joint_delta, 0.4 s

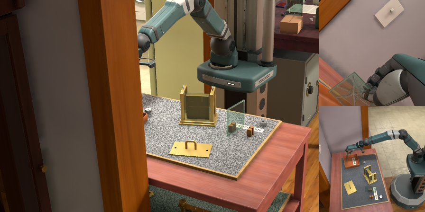R joints 1 35 75 6 -5, 826 4 150, 46 -6 -89, 89 6 45, 0, tips 15 38 124, 20 52 125, 5 52 125. Torso joints 479. Base. Camera 2008 1218 897, -69 -58 -43, -62 78 -5

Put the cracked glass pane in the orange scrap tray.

R502523493479499500t501513495i500491496m500495498 B500500500
